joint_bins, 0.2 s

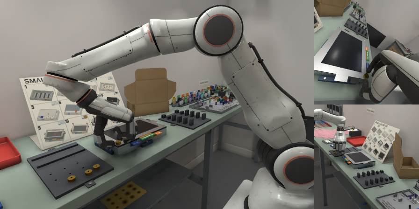R joints -34 27 83 -69 132 98, 516 190 39, -3 -4 -100, -37 -93 5, 13, tips 24 43 154, 24 93 157, 8 62 105, -14 57 94, -31 56 84. Torso joints 355. Base. Camera 11 531 339, 66 -71 -25, -73 -68 -2

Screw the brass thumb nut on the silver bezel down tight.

117 101 166 132 67 109 23 128 128 128 128 128 128 128 128 128 128 128 128 128 128 128 128 128 128 128
